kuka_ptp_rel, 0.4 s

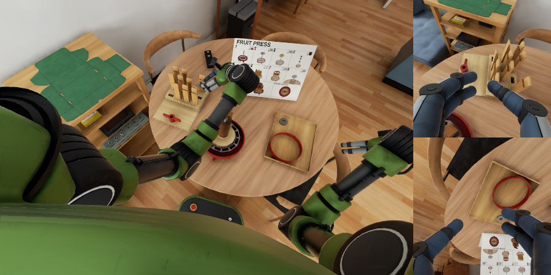R joints 30 7 125 -11 -90 -139, 491 -440 1000, 30 12 -95, -38 93 0, 55, tips 0 -36 145, 12 36 147, -12 35 147. L joints -24 22 95 130 83 -8, 616 183 1015, 3 75 -66, 100 -6 -2, 15, tips 0 16 145, 12 -16 147, -12 -15 146. Torso joints 635. Base. Camera 92 16 1619, 41 12 -91, 29 -96 0

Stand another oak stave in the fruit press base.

R: GRIP(54.9)
L: PTP_REL {A1 10.14, A2 -1.00, A3 -2.00, A4 6.06, A5 -9.79, A6 -5.07}
L: GRIP(14.5)
